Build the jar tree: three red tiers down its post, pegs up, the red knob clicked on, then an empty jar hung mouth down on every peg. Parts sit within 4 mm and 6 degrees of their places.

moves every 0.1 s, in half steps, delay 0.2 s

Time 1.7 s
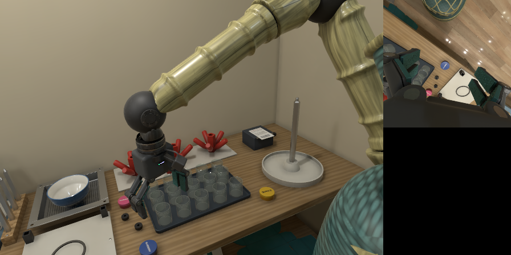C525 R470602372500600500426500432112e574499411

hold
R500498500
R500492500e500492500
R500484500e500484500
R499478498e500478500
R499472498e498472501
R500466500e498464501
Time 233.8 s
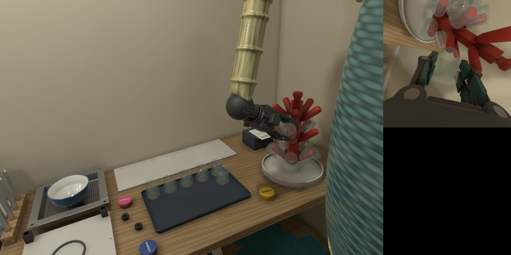C525 R573603453576557530540422548051e563457459

R505500505490492494500
hold
hold
R499498498500500500500
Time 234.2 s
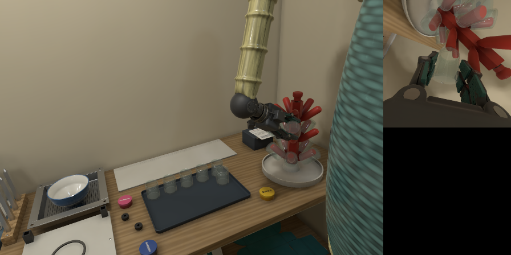C525 R577603454577557529530428563051e566457461

hold
R501500502
R502506506
R506514513
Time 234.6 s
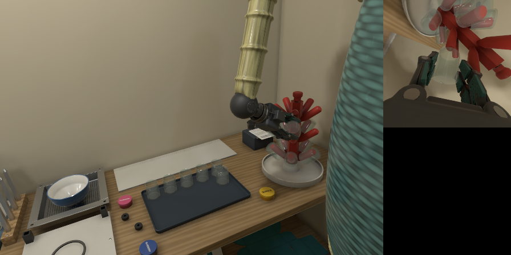C525 R577603454577557529529428563051e566457461

R511528524e503526518
R516538535e505538524
R518542536e502536520
R515540533e501534518
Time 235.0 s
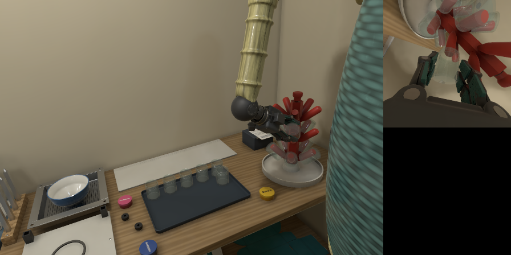C525 R579608458577557529530428563051e567460463

R510532522e497528513
R506528513e494526510
R504520507e496520507
R504512505e497512505
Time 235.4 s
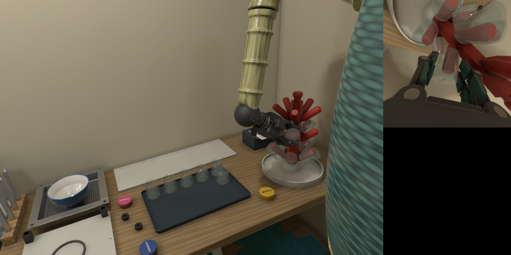C525 R582616465577557529529428563051e567468468

Re501504502
hold
hold
hold
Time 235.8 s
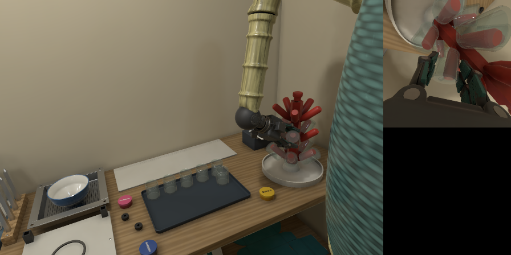C525 R583619466577557529529428563051e566471469

R498500501502500499512
hold
hold
hold
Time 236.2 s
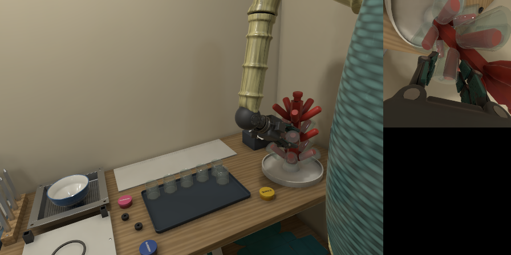C525 R582619466577556530529427562056e566471469

hold
hold
R492490492
R483478482
R467460470e495472483
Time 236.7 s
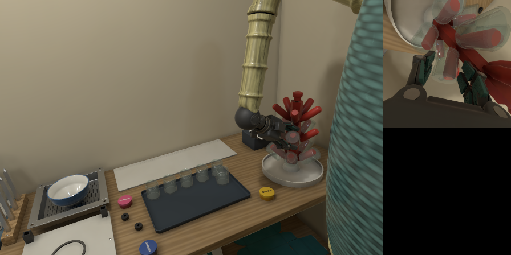C525 R582619466577556530529427562063e566471469

R453446459
R454448461504502505500
R460462468510506512500
R463480479514512519500
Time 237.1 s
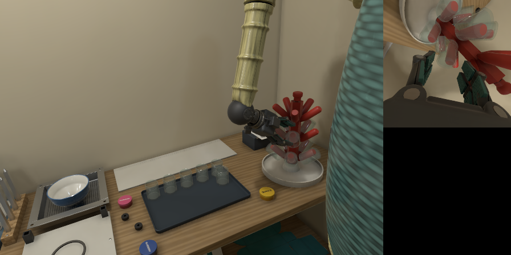C525 R574609459576557530530427562063e564464465

R462496490517514524500e507480490
R457508495520512528500e500488492
R454514498523512529500e489494491
R448518500523512529500e482496488
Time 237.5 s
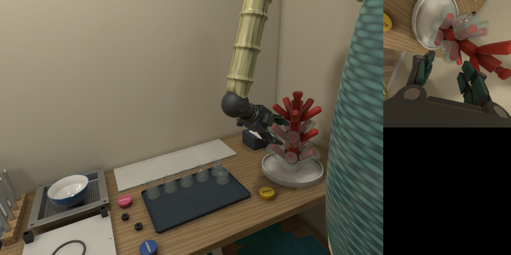C525 R566606455569565531546427550063e564457460

R447522502523510529500e478502487
R447524504523508529500e473504487
R448526506523506529500e472504487
R446528509523506531500
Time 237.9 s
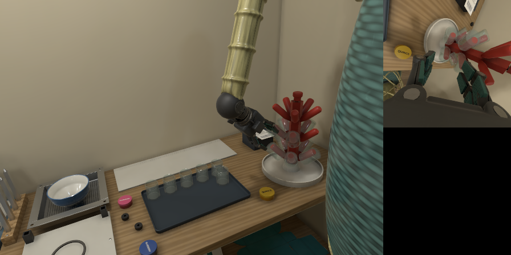C525 R555609455559572537563431534063e560456457

R443528510523506531500
R441528512521504531500
R442530514521502531500e466522491
R444530516521502531500e469526494
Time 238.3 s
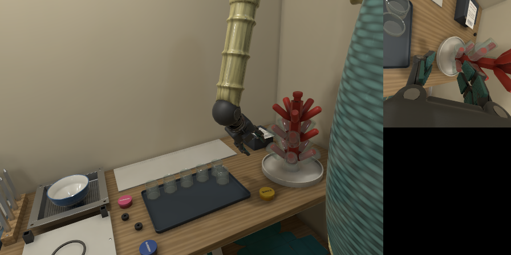C525 R542616457542576549581444518063e552459454

R446530515521500531500e467532495
R447530517521498531500e470536498
R447530519522498533500e473540501
R452530520520496534500e479544506
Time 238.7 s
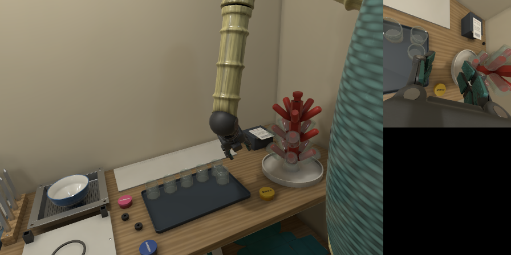C525 R531622460527576559591460510063e545465452

R458530520520496534500e483548513
R466534518517496533500e489554520
R473534516514494529500
R484530511510494522500
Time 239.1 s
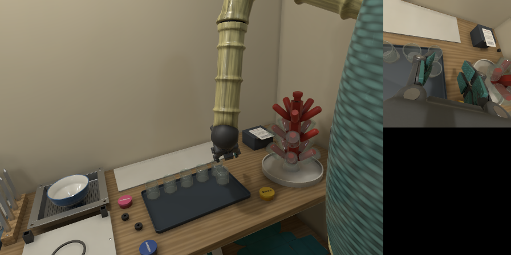C525 R519630465505569572599486507063e540474453

R495522504506496515500
R500512500
hold
R500500500
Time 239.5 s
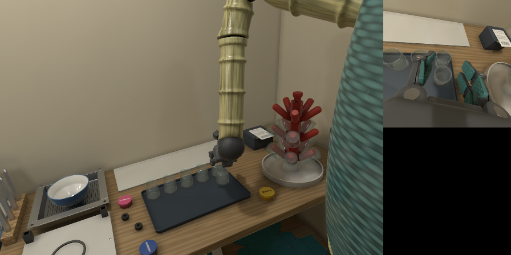C525 R516636467493564576600500509063e538484456

hold
R500502500
R502512499
R502528501
R502550501e487550506
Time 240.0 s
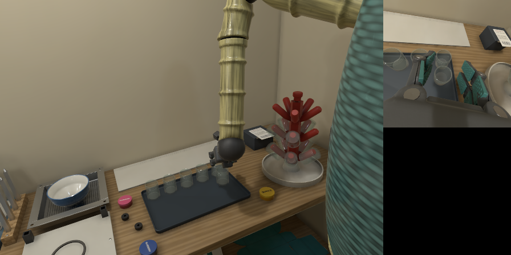C525 R516637467492564576600500510063e538485456

R500564500e483566505
R499564498e485566504
R499554498e488556503
R499538498e495542504
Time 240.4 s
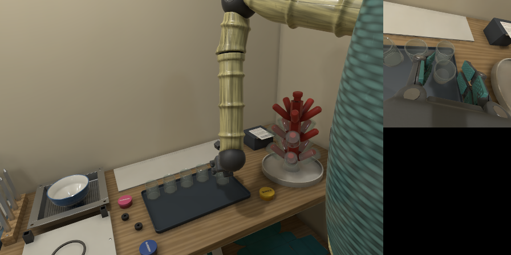C525 R516648467493564576600500509063e535495457

R500522500
hold
R500500500
hold
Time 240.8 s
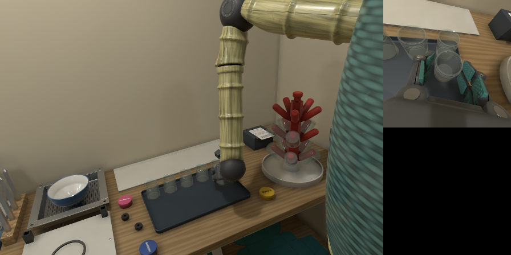C525 R516656467493564576600500509063e534504458

hold
R500500500500500500478
hold
hold
hold
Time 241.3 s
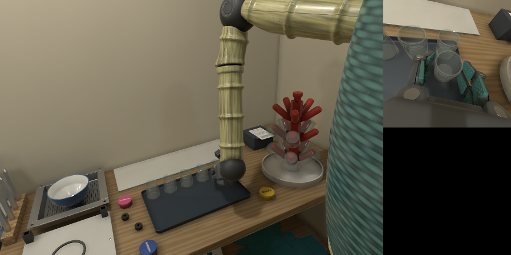C525 R516656467493564576600500510060e534504458

hold
hold
R499486498
R499468498
R500440500
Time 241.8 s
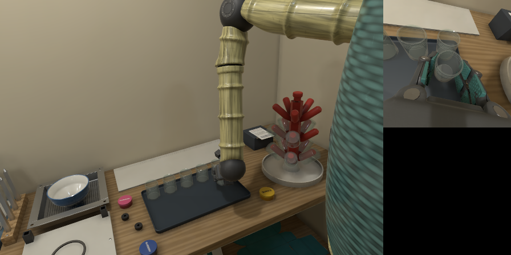C525 R516656467493564576600500510050e534504458

R500420500e523422500
R499410502494504502500e541408507
R500414508487510506500e560404512
R498430521478514510500
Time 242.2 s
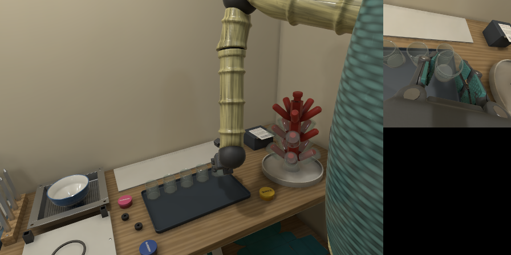C525 R516642467492565576600501509050e536492457

R495452533472518512500
R493466543470518512500
R493476550471518514500
R494484552471518514500
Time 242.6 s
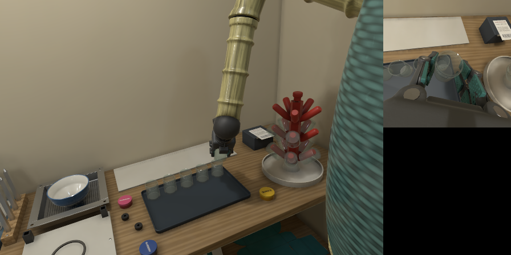C525 R515628472495577564600509497050e552474462

R494488552471518514500e584488535
R494492554471518514500e578498534
R495498555471518514500
R495502555471518514500
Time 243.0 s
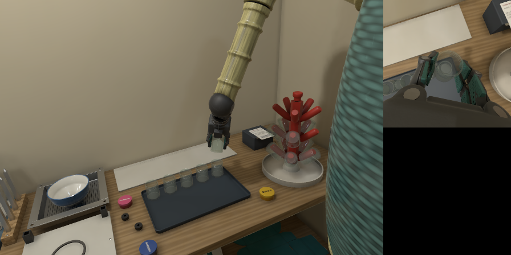C525 R514625484494589546597516480050e571468470

R493506556471520516500
R493508556473520516500e565532534
R494512554473518516500e575550539
R496516553471518516500e585566543
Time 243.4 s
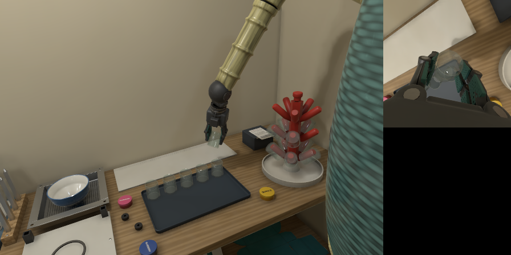C525 R512626496489596526590521462050e585470476

R496518553471518516500e589582544
R496518551471518516500
R497522549471518516500
R496524547473518516500
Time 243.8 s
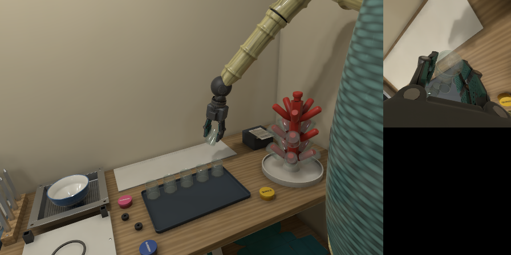C525 R511629508480598507581520445050e602484485

R496528545473518516500
R495530541472516518500
R496532538472516518500
R498536536471518516500
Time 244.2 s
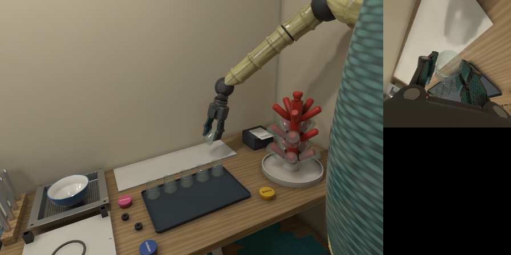C525 R511635519469594489571515431050e616505491

R496538532471518516500
R497540526474516518500
R497542518475516515500
R498542509480514512500
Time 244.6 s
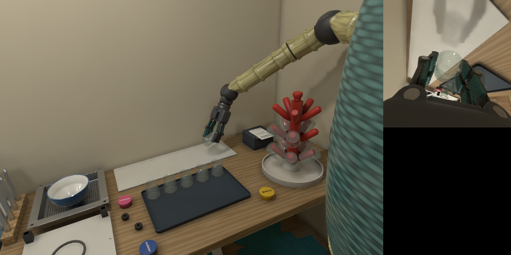C525 R510643528455585474559507420050e622525492

R499542502486510510500
R498540499491504507500
R497538497
R499528496
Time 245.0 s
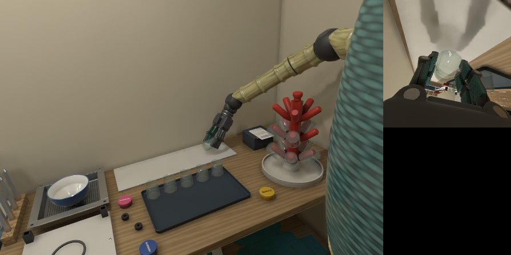C525 R510653530445577467552501414050e623540491

R499516496
R499506498
hold
hold
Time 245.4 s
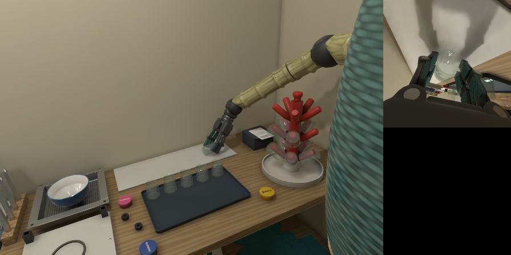C525 R510658530445576467552500415050e621545490

hold
R499500498500500500516
hold
hold
hold
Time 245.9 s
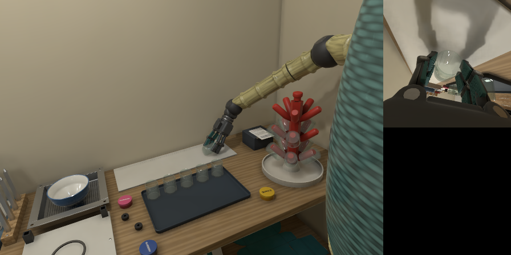C525 R510658530445576467552500415062e621545490

R499498498501500498500
R499498498503500495500
R497498497506500492500
R495500495510500483500
